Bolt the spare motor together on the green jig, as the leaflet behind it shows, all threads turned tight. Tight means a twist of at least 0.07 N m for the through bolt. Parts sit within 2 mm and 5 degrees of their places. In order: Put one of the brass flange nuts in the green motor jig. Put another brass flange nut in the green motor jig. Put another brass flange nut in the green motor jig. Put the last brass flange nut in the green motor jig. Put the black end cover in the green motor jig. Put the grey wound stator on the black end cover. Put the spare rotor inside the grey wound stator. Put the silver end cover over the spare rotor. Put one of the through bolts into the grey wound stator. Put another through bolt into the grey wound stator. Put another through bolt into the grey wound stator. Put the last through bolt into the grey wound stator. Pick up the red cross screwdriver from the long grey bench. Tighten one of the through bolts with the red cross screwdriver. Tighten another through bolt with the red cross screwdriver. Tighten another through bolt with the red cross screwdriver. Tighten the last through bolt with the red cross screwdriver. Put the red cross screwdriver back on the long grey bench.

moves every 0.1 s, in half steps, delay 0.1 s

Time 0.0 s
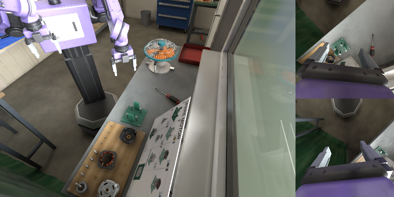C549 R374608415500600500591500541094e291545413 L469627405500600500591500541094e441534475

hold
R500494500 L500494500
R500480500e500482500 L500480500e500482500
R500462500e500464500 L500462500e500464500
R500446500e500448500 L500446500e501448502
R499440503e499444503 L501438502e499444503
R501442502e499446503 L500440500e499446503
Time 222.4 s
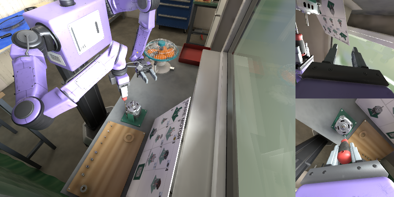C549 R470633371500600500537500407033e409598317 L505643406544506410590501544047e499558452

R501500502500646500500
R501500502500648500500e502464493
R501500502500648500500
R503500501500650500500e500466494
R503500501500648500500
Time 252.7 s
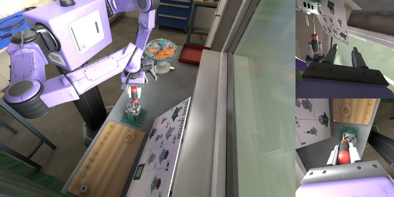C549 R484632367500600500402500518030e417579317 L505643406544506410590501544047e499558452

R503502497500644500500
R501502497500644500500e498468501
R501502497500644500500
R501502497500642500500e500464504
R501502497500642500500e500466504
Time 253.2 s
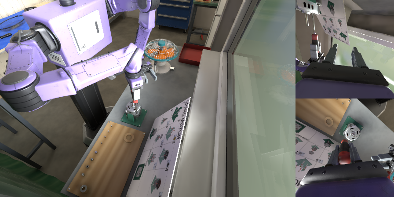C549 R485632367500600500471500596030e417571317 L505643406544506410590501544047e499558452

R501502497500644500500
R499502498500644500500e498466505
R499502498500636500500
R499502498500594500500
R499500498500548500500
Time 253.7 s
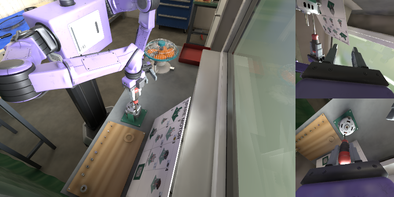C549 R485633366500600500570500571030e417563319 L505643406544506410590501544047e499558452

hold
hold
hold
R500496500500492500500
R500494500500478500500e499512496
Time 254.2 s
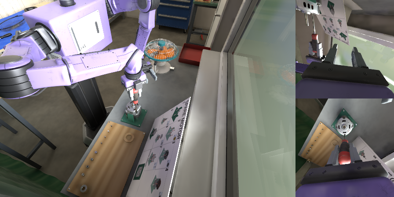C549 R484633366500600500584500555030e417561319 L505643406544506410590501544047e499558452

R501494502500438500500
R501496502500396500500e502528495
R501498502500368500500e502536493
R501498504500358500500
R501500504500354500500e502540495
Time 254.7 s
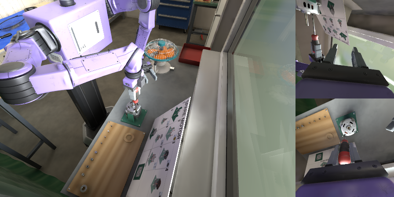C549 R485632366500600500535500594030e417565318 L505643406544506410590501544047e499558452

R500500504500354500500
R499500503500354500500e500542496
R499500503500354500500
R498500501500354500500e499540496
R498500501500354500500
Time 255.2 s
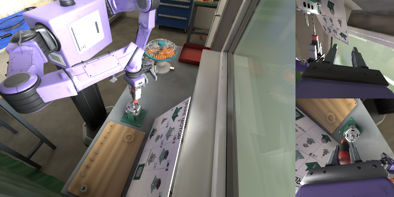C549 R485632367499600500432500574030e417573317 L505643406544506410590501544047e499558452

R496500501500354500500e497540499
R496500501500354500500
R496500501502354499500e498538501
R497498499502354499500e499538503
R497500499500354500500
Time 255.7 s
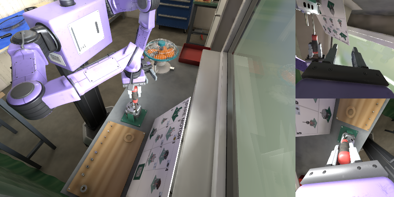C549 R484632367500600500404500473030e417581317 L505643406544506410590501544047e499558452

R497500499499354498500e500538504
R497500499499352498500
R497500499500352500500e498542505
R499498498500354500500e502546510
R499500498500354500500
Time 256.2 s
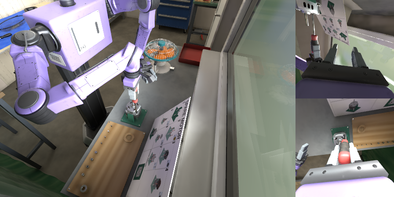C549 R484632366500600500482500402030e416589318 L505643406544506410590501544047e499558452

R501500497500354500500e503546514
R501502497500362500500
R502504499500402500500
R500506500500458500500
R498506501500534500500
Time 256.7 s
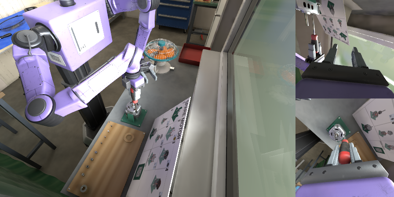C549 R484632366500600500567500426030e417599320 L505643406544506410590501544047e499558452

R498504501500596500500e499474492
R499500503500632500500
R499500503500644500500e501464491
R501500502500648500500
R501500502500648500500e502466495
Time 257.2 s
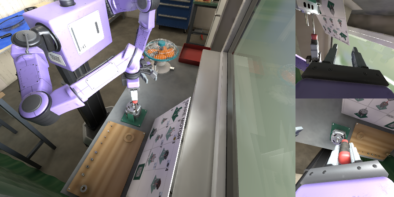C549 R484633366500600500501500400030e416594319 L505643406544506410590501544047e499558452

R501500504500648500500
R501500504500648500500e503466497
R503500501500648500500
R503500501500648500500e504464499
R503500501500648500500
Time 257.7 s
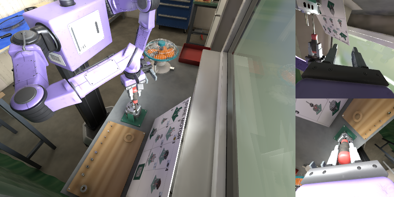C549 R484633367500600500410500456030e417585317 L505643406544506410590501544047e499558452

R503500501500648500500e504464500
R504500499500648500500
R504500499500648500500e500464500
R503500497500650500500e497466499
R501500497500650500500
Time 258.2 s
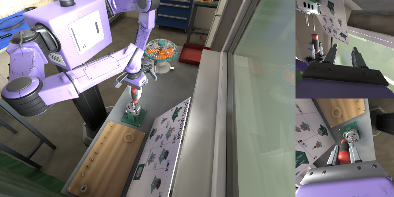C549 R485633367500600500421500561030e417577317 L505643406544506410590501544047e499558452

R501500497500648500500e501466504
R501500497500648500500
R499500498500648500500e500466504
R499500498500648500500
R499500498500648500500e500466506
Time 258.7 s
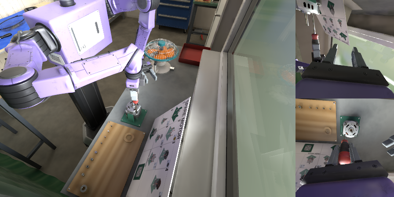C549 R485633366500600500521500598030e417569318 L505643406544506410590501544047e499558452

R499500498500640500500
R499500498500600500500
Re499488503
R500500500500516500500
hold
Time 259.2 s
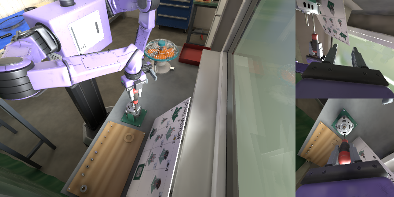C549 R485633366500600500583500555030e417562319 L505643406544506410590501544047e499558452

hold
R500496500500492500500
R500494500500478500500
R501494502500438500500e498516494
R501496502500396500500
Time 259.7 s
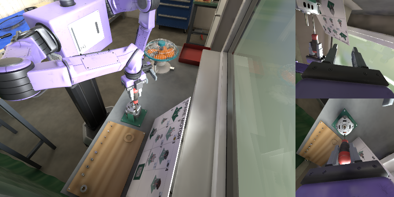C549 R485632366500600500581500559030e417562319 L505643406544506410590501544047e499558452

R501498502500368500500e502538493
R501498502500358500500
R501500502500354500500e500540494
R501500502500354500500
R499500503500354500500e498542494
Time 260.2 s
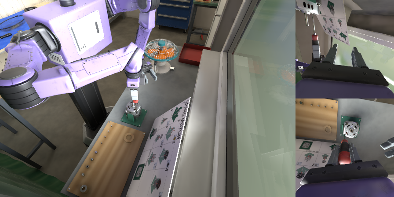C549 R485632366500600500503500600030e417569318 L505643406544506410590501544047e499558452

R499500503500354500500
R497500503500354500500e499540496
R497500503500354500500
R497500503500354500500e500540500
R498500501500354500500
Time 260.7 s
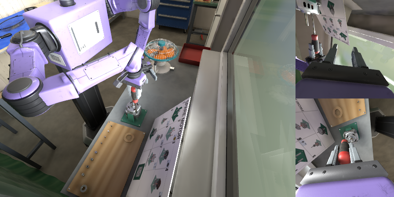C549 R484632367499600500407500538030e417577317 L505643406544506410590501544047e499558452

R498500501502354499500e496542500
R497498499502354499500
R497500499500354500500e496538501
R497500499499352498500e497540503
R497500499500352500500
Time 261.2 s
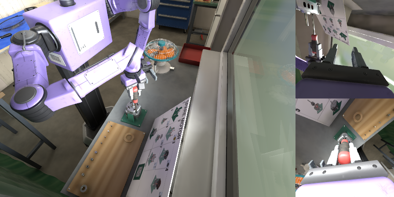C549 R484632367500600500425500434030e417585317 L505643406544506410590501544047e499558452

R499498498500354500500e501542508
R499498498500354500500
R499500498500354500500e500546511
R499500498500354500500
R501500497500362500500e501544513
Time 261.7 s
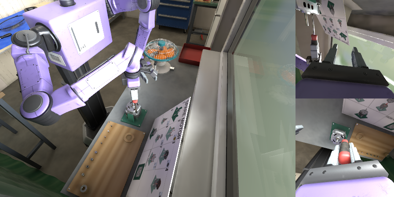C549 R484632366500600500526500403030e417594319 L505643406544506410590501544047e499558452

R502504499500402500500
R500508500500458500500
R498506501500534500500
R498502501500596500500e496472489
R499500503500632500500
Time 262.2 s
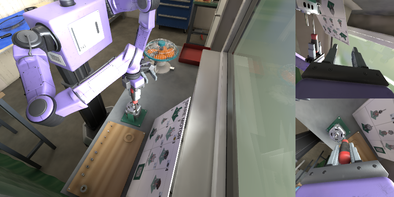C549 R484633366500600500560500420030e417600321 L505643406544506410590501544047e499558452

R499500503500646500500e498462488
R499500503500648500500
R501500502500648500500e499464492
R501500502500648500500
R503500503500648500500e502462495
